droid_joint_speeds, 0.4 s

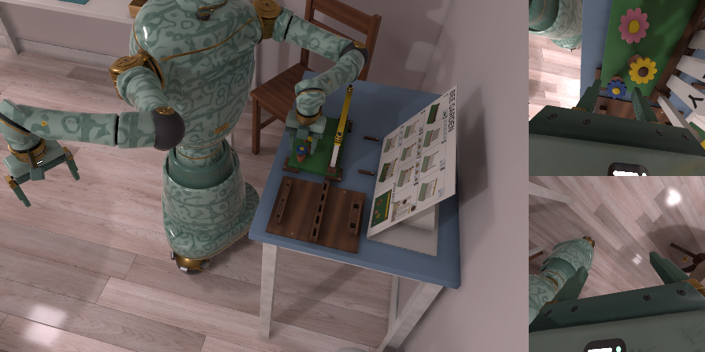R joints 114 10 70 113 27 126 9, 242 -565 227, 0 0 -100, 0 -100 0, 110. L joints 89 30 -79 114 124 -122 -113, 439 95 71, 0 -1 -100, 84 54 -1, 54. Torso joints 245. Base. Camera 1044 -649 1038, -47 45 -76, 67 74 3

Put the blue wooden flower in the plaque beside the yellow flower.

[0.00, 0.00, 0.00, 0.00, 0.00, 0.00, 0.00, 0.00, 0.40, 0.27, 0.04, 0.19, 0.51, -0.10, 0.05, 0.42, 0.000, 0.000, 0.000, 0.000]
